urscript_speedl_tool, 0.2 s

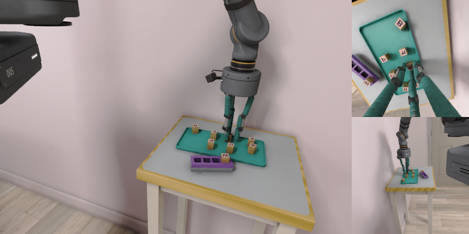R 180 331 586, -1 100 0, -10 0 100, 23. Base. Camera 361, 2 43 90, 100 -4 0

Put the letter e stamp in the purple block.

speedl(in_tool([-0.002, 0.000, 0.002, 0.00, 0.00, 0.00]), a=5)
rq_move(230)
set_base([0.000, 0.000, 0.00])
